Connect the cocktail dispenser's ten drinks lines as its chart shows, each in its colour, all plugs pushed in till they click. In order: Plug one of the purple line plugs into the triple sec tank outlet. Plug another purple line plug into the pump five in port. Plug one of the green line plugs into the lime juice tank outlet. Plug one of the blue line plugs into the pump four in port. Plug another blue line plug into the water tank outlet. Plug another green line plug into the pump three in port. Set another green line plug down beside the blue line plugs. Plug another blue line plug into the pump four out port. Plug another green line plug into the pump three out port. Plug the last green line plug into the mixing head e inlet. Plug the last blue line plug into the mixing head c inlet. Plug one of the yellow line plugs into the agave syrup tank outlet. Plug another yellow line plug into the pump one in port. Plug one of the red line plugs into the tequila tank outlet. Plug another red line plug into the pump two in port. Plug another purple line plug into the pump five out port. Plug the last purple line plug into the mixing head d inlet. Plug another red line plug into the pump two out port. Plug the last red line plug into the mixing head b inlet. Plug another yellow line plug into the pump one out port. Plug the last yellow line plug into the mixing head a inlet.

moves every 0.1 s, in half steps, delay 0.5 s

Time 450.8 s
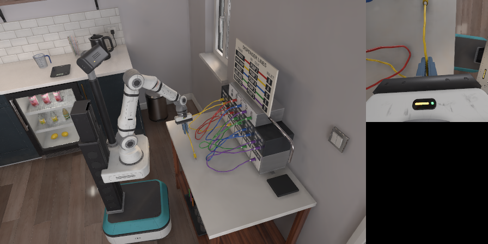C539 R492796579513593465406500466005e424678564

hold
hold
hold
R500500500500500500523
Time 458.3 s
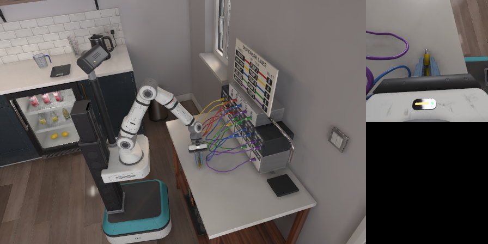C539 R512804518508585448401500485015e446685549

R423430506501480503500
R456416532502466501500
R495410557502452501500
R525412572502446501500
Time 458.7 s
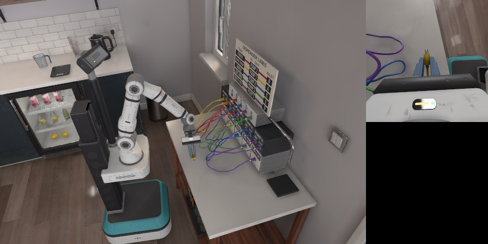C539 R500790520508585449401501485015e429678550

R542416580501444503500
R551422580502446501500
R567430580502448501500
R578438577502450501500
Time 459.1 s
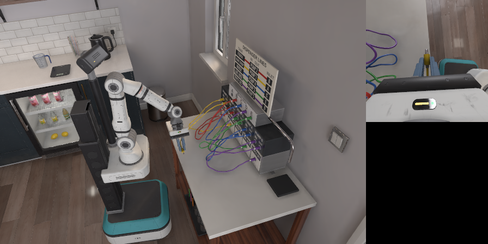C539 R487775523517586451405501469015e403673549

R585444577500452500500
R585446577501454498500
R585446577501454498500
R585446577500454500500
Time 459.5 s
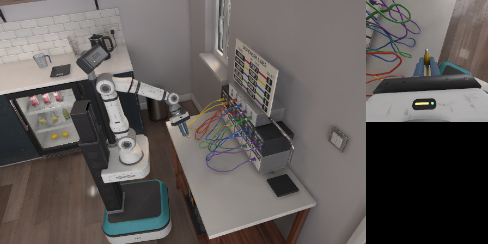C539 R495759539532586461423500436015e391673548

R585446577500454500500
R584452578501452498500
R586462579501452498500
R588470583501450498500
